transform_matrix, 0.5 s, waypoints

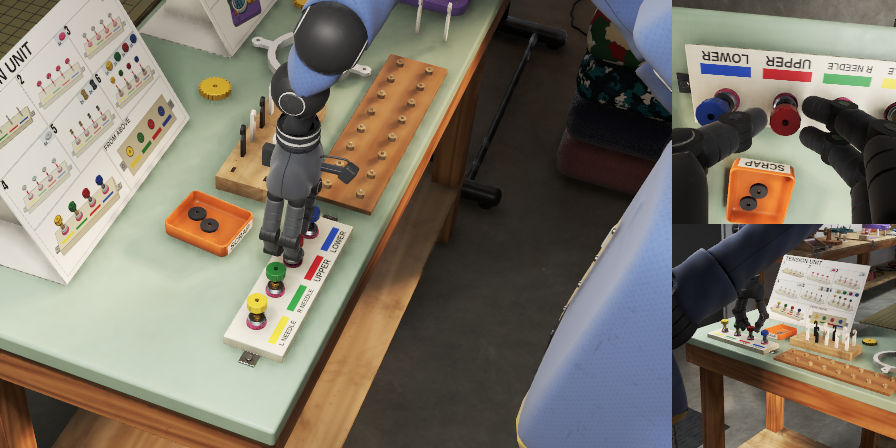R 568 108 932, 0 0 -100, -25 97 0, 30, tips 0 -27 176, 15 25 178, -15 26 178. Base. Camera -86 1071 2071, 37 -62 -69, -82 -56 6
matrix: -0.968 -0.250 -0.004 0.568 -0.250 0.968 0.003 0.108 0.003 0.004 -1.000 0.932; gripper: 0.030; thumb: 0.000 -0.027 0.176; index: 0.015 0.025 0.178; middle: -0.015 0.026 0.178
base: 0.000 0.000 0.000

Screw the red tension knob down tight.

matrix: -0.329 -0.944 -0.006 0.569 -0.944 0.329 -0.003 0.109 0.004 0.004 -1.000 0.932
